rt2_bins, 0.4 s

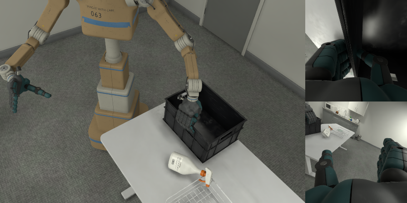R 640 -273 364, 56 82 -7, 78 -50 37, 156, tips 0 -96 181, 43 93 184, 14 93 184, -14 93 184, -43 93 184. L 514 602 188, 33 5 -94, -66 72 -19, 0, tips 0 14 179, 43 -10 183, 14 -10 183, -14 -10 183, -43 -10 183. Camera 1491 508 1458, -66 -9 -75, -17 98 4

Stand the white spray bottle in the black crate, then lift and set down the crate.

0 128 128 128 128 128 128 0 128 128 128 128 128 128 128 128 128 128 128 128 128 128 128 117 134 128 128 128 128 255 128 128 128 128 128 128 128 129 128 128 129 128 128 128 128
